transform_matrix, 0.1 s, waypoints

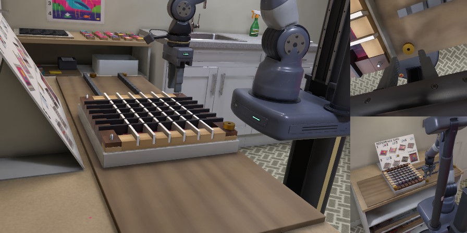R 384 -53 75, -1 0 -100, 7 -100 0, 37. Base. Camera 740 858 329, -35 -87 -34, -94 34 9
matrix: 0.998 0.067 -0.012 0.384 0.067 -0.998 -0.002 -0.053 -0.012 0.001 -1.000 0.075; gripper: 0.037
base: 0.000 0.000 0.000

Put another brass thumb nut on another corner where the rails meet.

matrix: 0.998 0.067 -0.011 0.384 0.067 -0.998 -0.002 -0.053 -0.011 0.001 -1.000 0.053
base: 0.001 0.000 0.000
